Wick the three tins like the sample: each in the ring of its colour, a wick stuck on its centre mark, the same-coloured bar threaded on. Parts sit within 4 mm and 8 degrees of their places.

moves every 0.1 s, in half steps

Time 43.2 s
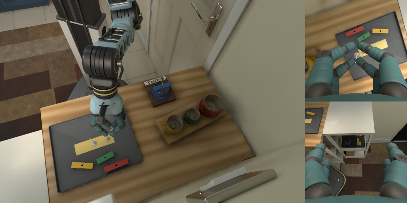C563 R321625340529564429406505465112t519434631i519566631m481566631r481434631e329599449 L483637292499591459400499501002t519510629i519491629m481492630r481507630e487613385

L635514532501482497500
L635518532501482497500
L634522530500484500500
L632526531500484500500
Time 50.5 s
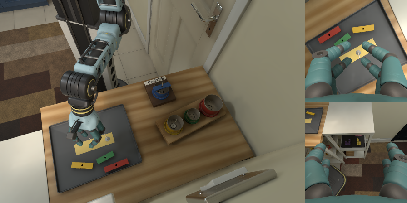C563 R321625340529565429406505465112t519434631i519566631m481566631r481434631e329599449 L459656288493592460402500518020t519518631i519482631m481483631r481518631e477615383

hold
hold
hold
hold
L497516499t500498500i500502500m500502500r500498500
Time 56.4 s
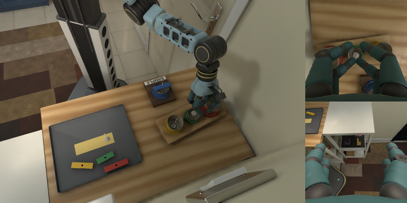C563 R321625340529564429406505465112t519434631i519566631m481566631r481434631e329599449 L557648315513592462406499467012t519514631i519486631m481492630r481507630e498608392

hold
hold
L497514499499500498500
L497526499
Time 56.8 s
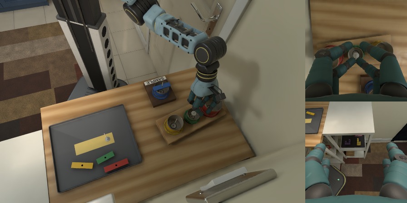C563 R321625340529564429406505465112t519434631i519566631m481566631r481434631e329599449 L557649316513592462406500466012t519514631i519486631m481492630r481507630e498608392

L497536499
L497540499501500497500
L497538499
L497534499
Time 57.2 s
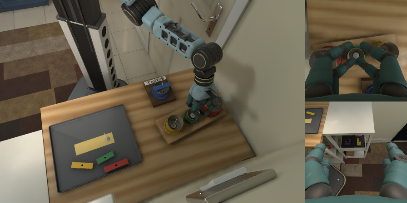C563 R321625340529564429406505465112t519434631i519566631m481566631r481434631e329599449 L558655315514592462406501466012t519514631i519486631m481492630r481507630e496609392

L496526500
L496520500
hold
L497506499
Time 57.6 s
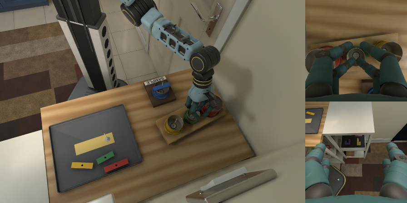C563 R321625340529564429406505465112t519434631i519566631m481566631r481434631e329599449 L557658316514592462406501466012t519514631i519486631m481492630r481507630e495609391

hold
hold
L497498497
L497494497
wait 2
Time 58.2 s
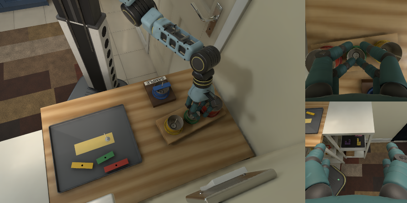C563 R321625340529564429406505465112t519434631i519566631m481566631r481434631e329599449 L557657315514592462406501466012t519514631i519486631m481492630r481507630e496609391

hold
hold
L496500500
hold
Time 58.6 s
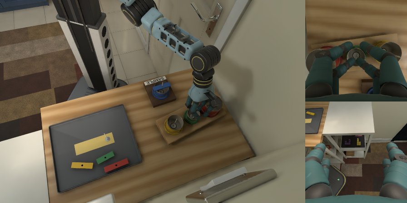C563 R321625340529564429406505465112t519434631i519566631m481566631r481434631e329599449 L557657315514592462406501466012t519514631i519486631m481492630r481507630e496609391

hold
L497506499
L497510497
hold
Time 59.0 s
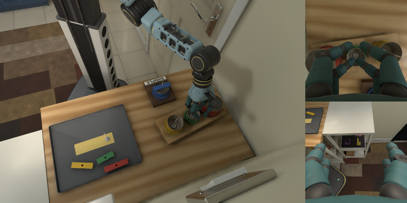C563 R321625340529564429406505465112t519434631i519566631m481566631r481434631e329599449 L557658316514592462406501466012t519514631i519486631m481492630r481507630e495609391

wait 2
L497502499m500503499r500498499
L497500499m500501500r500499500
Lt500501500i500499500m500499500r500501500
L497496499t500504500i500496500m500497500r500503500
L497484497m500496500r500504500
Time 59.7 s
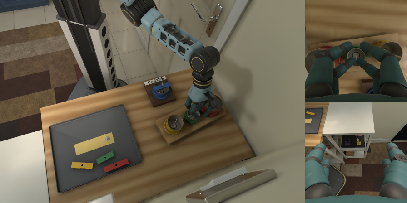C563 R321625340529564429406505465112t519434631i519566631m481566631r481434631e329599449 L557658315514592463406501466014t519516631i519485631m481491630r481509630e495609391

L492468497
L480446494500504500500m500494501r500506501
L460430489500506500500r500506501
L430430481500510500500m500495501r500505501e500498515
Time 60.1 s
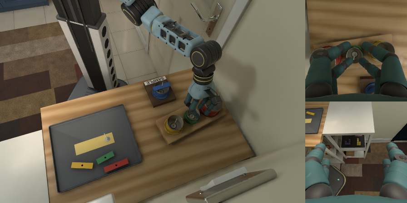C563 R321625340529564429406505465112t519434631i519566631m481566631r481434631e329599449 L555650315514592462405501468020t519518631i519482631m481485631r481514630e496609392

L402438472500514500500m500497500r500504501
L380456466501516502500
L365474464501518502500
L360488462501518502500
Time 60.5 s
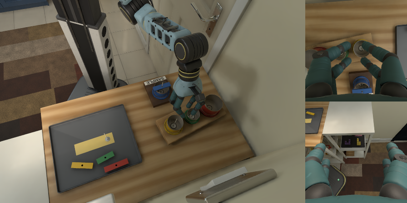C563 R321625340529564429406505465112t519434631i519566631m481566631r481434631e329599449 L538642310511592461403501475020t519518631i519482631m481482631r481518631e492610394

L358498461501518502500
L358506461501518502500
L359514460501518502500
L359520460501518502500
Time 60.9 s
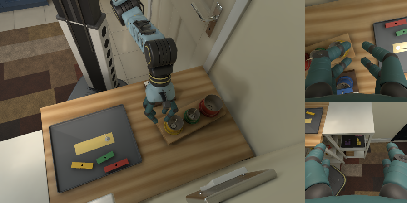C563 R321625340529564429406505465112t519434631i519566631m481566631r481434631e329599449 L516642305507592461401501485020t519518631i519482631m481482631r481518631e485613394

L359524460499518503500e467506499
L362528461499518503500
L363534463499518503500
L365540464501518502500
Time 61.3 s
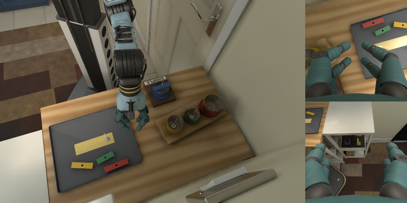C563 R321625340529565429406505465112t519434631i519566631m481566631r481434631e329599449 L494646298503592460400501494020t519518631i519482631m481482631r481518631e478614392

L373544465501518502500
L388546469500516500500
L408548475500512500500
L433544482
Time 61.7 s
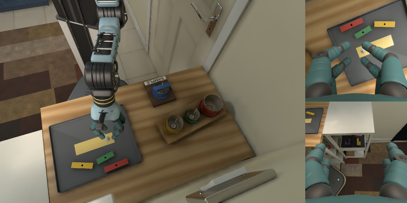C563 R321625340529565429406505465112t519434631i519566631m481566631r481434631e329599449 L476653293500592461400501503020t519518631i519482631m481482631r481518631e472615389

L456540489499504503500
L475526494
hold
hold
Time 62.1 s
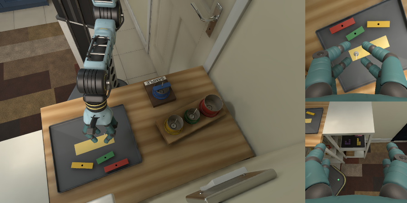C563 R321625340529564429406505465112t519434631i519566631m481566631r481434631e329599449 L470658292498592460400500505020t519518631i519482631m481482631r481518631e470615389

hold
hold
L497516499502502499500t500498499i500502499m500502499r500497499
L497528499t500495499i500507498m500507498r500492498
L497536499t500499500i500501500m500501500r500498500
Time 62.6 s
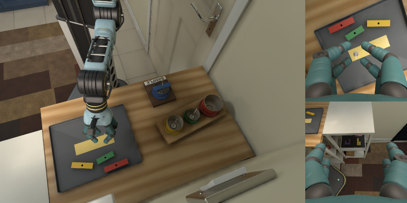C563 R321625340529564429406505465112t519434631i519566631m481566631r481434631e329599449 L470659292498592461400500505016t519516630i519484630m481484630r481515631e470615389

L497536499t500497499i500505499m500505499r500495498
L497532499t500500501i500500501m500499500r500499500
L497526499t500497499i500505499m500504499r500495498
L497516499t500500501i500501500m500500501r500500501
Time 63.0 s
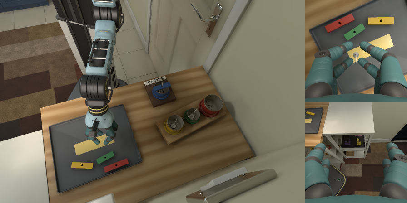C563 R321625340529564429406505465112t519434631i519566631m481566631r481434631e329599449 L470664292498592461400500506011t519514630i519487630m481487630r481511630e470615389

Lt500497499i500505498m500506499r500495499
Lt500501501i500497502m500498502r500504502
Li500497501m500497501
hold
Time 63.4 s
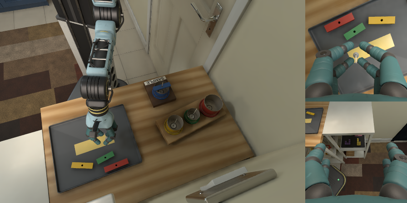C563 R321625340529564429406505465112t519434631i519566631m481566631r481434631e329599449 L470665292498592461400500506010t519514631i519487631m481488631r481512631e469615389

hold
Lm500502500r500497499
hold
hold
Lm500503500r500497500
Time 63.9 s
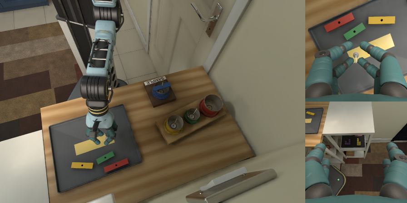C563 R321625340529564429406505465112t519434631i519566631m481566631r481434631e329599449 L470665292498592461400500506012t519514631i519486631m481489631r481510630e469615389

Lr500498500
Lm500503499r500498499
Lm500503499r500497499
Lm500503499
Lm500503499
Lm500503499r500498500
Lm500503499
Lm500503499
Lr500497499
Lm500504499r500496499
L499494498
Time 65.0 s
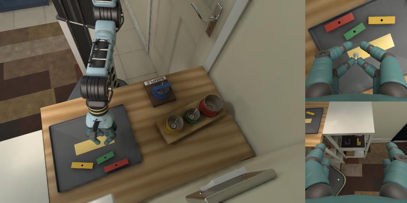C563 R321625340529564429406505465112t519434631i519566631m481566631r481434631e329599449 L470665292498592461400500506012t519514631i519486631m481492630r481508630e469615389

L502482499e516498511
L515466504500498500500e519498513
L536454512500494500500e526498519
L564446520500490500500
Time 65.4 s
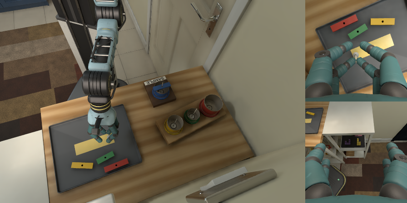C563 R321625340529564429406505465112t519434631i519566631m481566631r481434631e329599449 L474659294498592461400500504012t519514631i519486631m481492630r481508631e471615390

L589442528500484500500
L607442533501480497500
L617444537501478497500
L620448538501476497500
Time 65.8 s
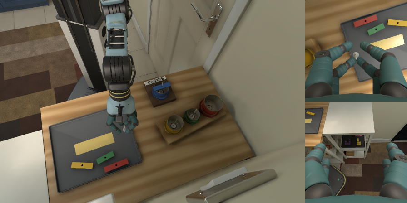C563 R321625340529564429406505465112t519434631i519566631m481566631r481434631e329599449 L491650299503592461400500493012t519514631i519486631m481492630r481508631e476614393

L623452539502476499500
L625454538500476500500
L627456539500476500500e548488514
L627460539501476497500
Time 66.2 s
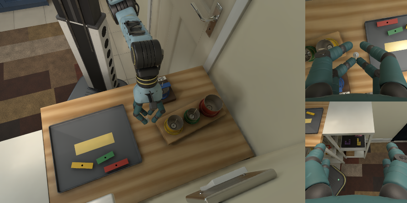C563 R321625340529564429406505465112t519434631i519566631m481566631r481434631e329599449 L512642306507592461402499480012t519514631i519486631m481492630r481508631e482613395

L627462539501476497500
L628466541501476497500
L628468541502476499500
L630472540502476499500
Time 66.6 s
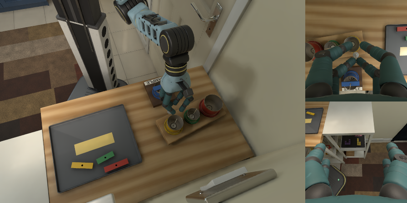C563 R321625340529564429406505465112t519434631i519566631m481566631r481434631e329599449 L533636313512592463405500468012t519514631i519486631m481492630r481508631e489611395

L630476540500476500500
L633480541499476498500
L631486542499476498500e556476493
L631496542501476497500
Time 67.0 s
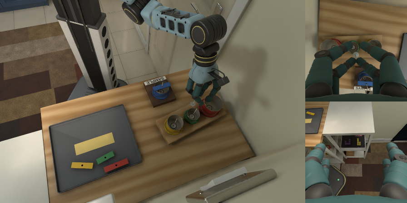C563 R321625340529564429406505465112t519434631i519566631m481566631r481434631e329599449 L555633320517592464410499456012t519514631i519486631m481492630r481508631e497609393

L628506541501476497500
L617522537501478497500
L597536531501482497500
L569546522501486497500
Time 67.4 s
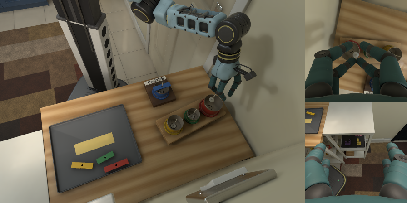C563 R321625340529564429406505465112t519434631i519566631m481566631r481434631e329599449 L574636326521592467416499446012t519514631i519486631m481492630r481508631e504605391

L541550512
L518542507
hold
hold
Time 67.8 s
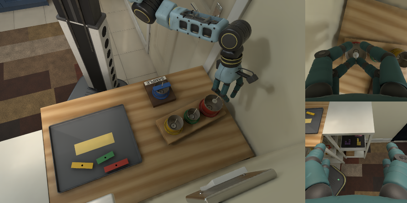C563 R321625340529564429406505465112t519434631i519566631m481566631r481434631e329599449 L579642327522592468417500444012t519514631i519486631m481492630r481508631e505605390

hold
hold
hold
L497518497
L497532497
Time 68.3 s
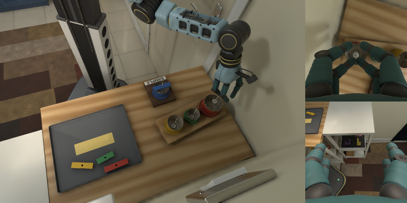C563 R321625340529564429406505465112t519434631i519566631m481566631r481434631e329599449 L579643327523592468418500443012t519514631i519486631m481492630r481508631e504605390

L497548497499500503500
L497552497
L497552499
L496548500
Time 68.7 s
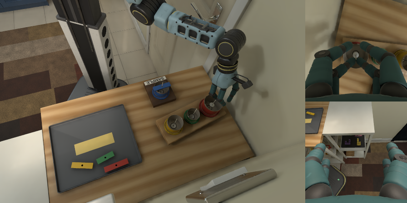C563 R321625340529564429406505465112t519434631i519566631m481566631r481434631e329599449 L579651327521592467418499443012t519514631i519486631m481492630r481508631e503606389

L496540500
L496534500
L497528499
L497522499
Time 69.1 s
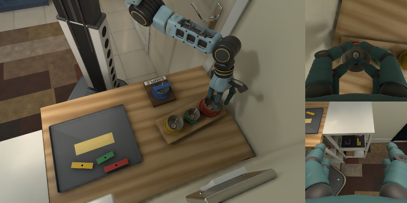C563 R321625340529564429406505465112t519434631i519566631m481566631r481434631e329599449 L579657327521592467418499443012t519514631i519486631m481492630r481508631e502606388

hold
hold
L495504498
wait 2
L496498500
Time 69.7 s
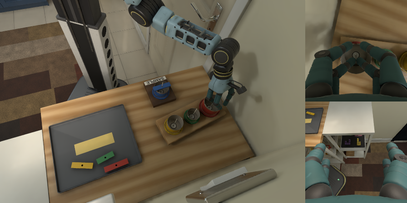C563 R321625340529564429406505465112t519434631i519566631m481566631r481434631e329599449 L579658327521592467418499443012t519514631i519486631m481492630r481508631e502607388

L496494500
hold
hold
hold
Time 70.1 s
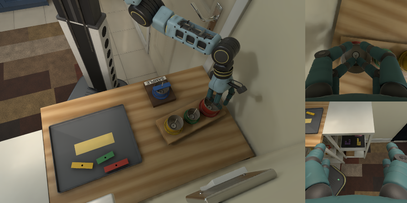C563 R321625340529564429406505465112t519434631i519566631m481566631r481434631e329599449 L579658327521592467418499443012t519514631i519486631m481492630r481508631e502607388

hold
hold
hold
hold
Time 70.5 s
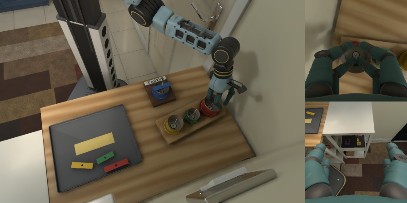C563 R321625340529564429406505465112t519434631i519566631m481566631r481434631e329599449 L579658327521592467418499443012t519514631i519486631m481492630r481508631e502607388

hold
L497504499
L497506499
L497506497
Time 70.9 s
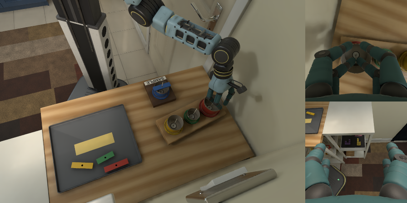C563 R321625340529564429406505465112t519434631i519566631m481566631r481434631e329599449 L579658327521592467418499443012t519514631i519486631m481492630r481508631e502607388

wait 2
Lm500503499r500497499
L497500499m500501500r500499500
Lt500501500i500499500m500499500r500501500
L496496500t500504500i500496500m500497500r500503500
L496484500t500506500i500494500m500495500r500505500
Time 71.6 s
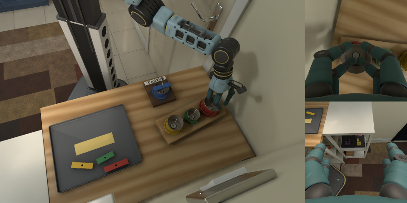C563 R321625340529564429406505465112t519434631i519566631m481566631r481434631e329599449 L579658327521592467418499443017t519517631i519484631m481490631r481510631e502607388

L493468499500502500500t500506500i500493500m500487500r500513500
L484444494500508500500t500504500
L469426485500516500500e516490517
L445426474500528500500
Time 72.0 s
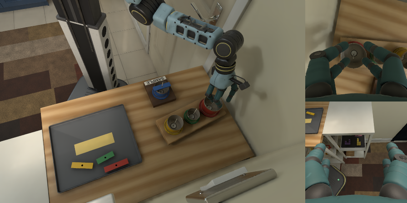C563 R321625340529564429406505465112t519434631i519566631m481566631r481434631e329599449 L576649326520592466415499448027t519522631i519478631m481479631r481521631e503606390

L423438464500538500500
L403460456500546500500
L393478452500548500500
L389494449498550501500
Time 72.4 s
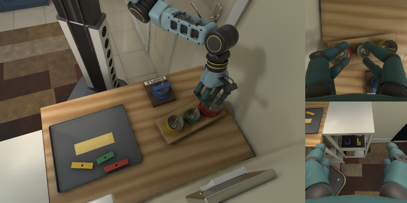C563 R321625340529564429406505465112t519434631i519566631m481566631r481434631e329599449 L561642319512592462405500469028t519522631i519478631m481478631r481522631e501607393

L387504448498550501500
L387512448498552501500
L387518448499552503500
L389524449501550502500
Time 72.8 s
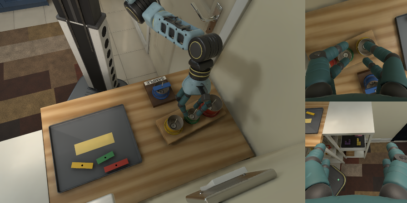C563 R321625340529564429406505465112t519434631i519566631m481566631r481434631e329599449 L544644311501592460400499497028t519522631i519478631m481478631r481522631e498608394

L389528449501550502500
L389532449498550501500
L389534449498550501500
L390536451498550501500
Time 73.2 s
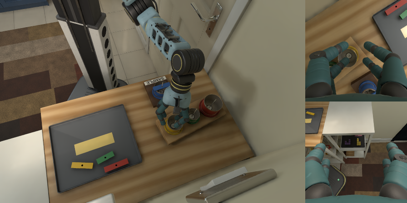C563 R321625340529564429406505465112t519434631i519566631m481566631r481434631e329599449 L526649303490591461403499524028t519522631i519478631m481478631r481522631e497609392

L392538450498550501500
L395540451498550501500
L395542451500550500500
L395544451500550500500
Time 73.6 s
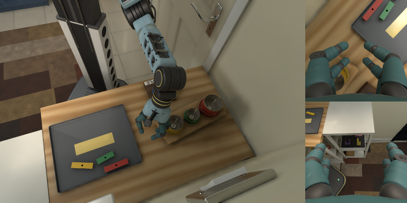C563 R321625340529564429406505465112t519434631i519566631m481566631r481434631e329599449 L509655295479591465413500550028t519522631i519478631m481478631r481522631e496610387

L395544451498550501500
L395546451498550501500
L396548453498548501500
L397550452500548500500
